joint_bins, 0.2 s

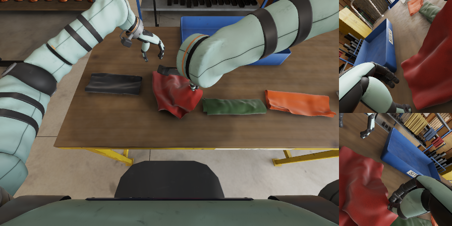R joints 115 49 -94 131 108 -106 166, 401 -78 132, -6 5 -100, 91 -42 -7, 0, tips 13 39 103, 17 50 105, 4 51 104. L joints 73 39 -46 80 107 -86 6, 578 66 104, -4 4 -100, -40 92 5, 45, tips 12 -11 104, 18 -68 105, 3 -68 105. Torso joints 231. Base. Head 0 55. Camera 135 0 475, 45 0 -89, 0 -100 0

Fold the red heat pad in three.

130 132 132 132 130 130 120 0 128 128 128 128 128 128 128 128 128 129 122 128 124 128 129 122 143 128 128 128 128 128 128 128 128 128 128 128 128 128 128 128
